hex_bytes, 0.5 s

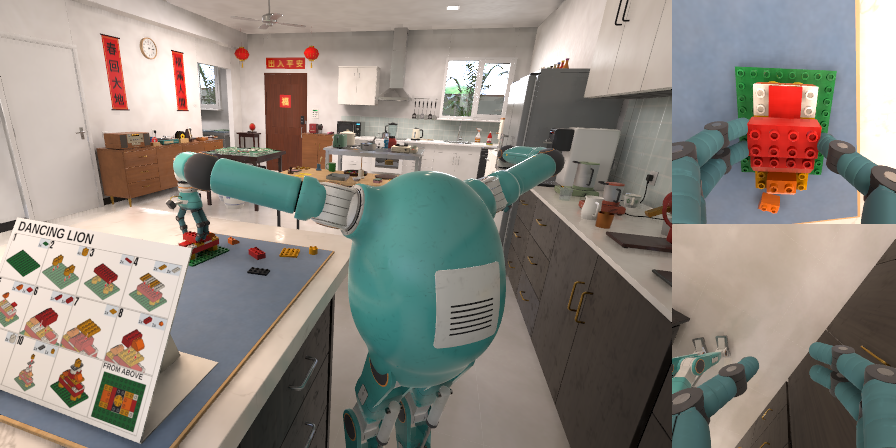R 718 382 1467, 1 100 -1, 95 -1 32, 45, tips 0 -32 146, 12 30 146, -12 31 147. L -465 412 1107, 0 100 -1, -87 0 49, 57, tips 0 37 145, 12 -37 146, -12 -37 146. Base. Camera 502, 1 31 95, 100 -4 0

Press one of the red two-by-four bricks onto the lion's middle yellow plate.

800800800800800800A4E8008008008008008008008008007EA80084D8028017E4AA2800800800800800800800800800800800800
